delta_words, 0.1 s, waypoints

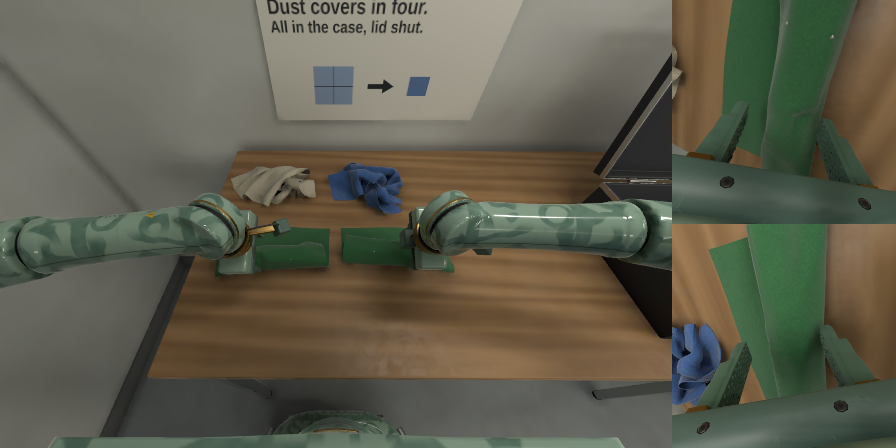R 166 471 306, 0 91 40, 0 40 -91, 66. L -174 470 296, 1 92 39, 0 39 -92, 66. Base. Head 0 52. Camera 517, 0 78 62, 100 0 0

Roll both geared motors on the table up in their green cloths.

R down 3 tipaway 4 L right 1 down 3 tipaway 4 close 1 B500500500 E501499
